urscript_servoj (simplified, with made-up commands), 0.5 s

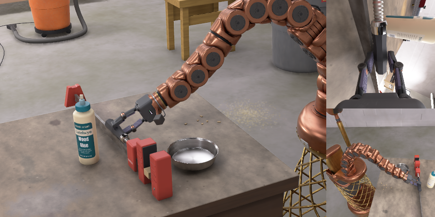R joints -19 14 7 24 -3 -8 77, 801 194 66, 84 25 -47, 43 20 88, 34. Torso joints 592. Camera 631 1598 812, 2 -90 -44, -100 0 -4
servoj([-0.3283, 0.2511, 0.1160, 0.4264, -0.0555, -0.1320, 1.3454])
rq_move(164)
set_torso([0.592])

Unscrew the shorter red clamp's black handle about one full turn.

servoj([-0.3219, 0.2507, 0.1018, 0.4138, -0.0288, -0.0976, 1.3441])
rq_move(124)
